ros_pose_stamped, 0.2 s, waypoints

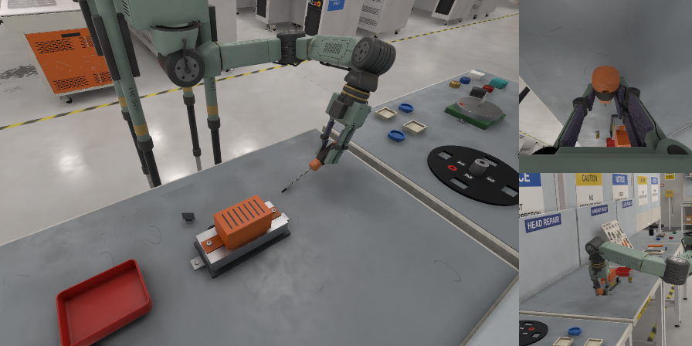R 648 208 70, 5 -36 -93, 100 -1 5, 31. Base. Camera 1000 -266 499, -60 44 -67, 56 83 4
pose: {position: {x: 0.6484, y: 0.2077, z: 0.0695}, orientation: {x: 0.702, y: 0.689, z: -0.110, w: 0.145}}
gripper: {position: 0.0310}
base: {forward: 0.0000, left: 0.0000, turn_left: 0.000}

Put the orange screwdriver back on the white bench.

pose: {position: {x: 0.6482, y: 0.2175, z: 0.0375}, orientation: {x: 0.703, y: 0.689, z: -0.106, w: 0.141}}
gripper: {position: 0.0000}
base: {forward: -0.0002, left: 0.0000, turn_left: 0.000}
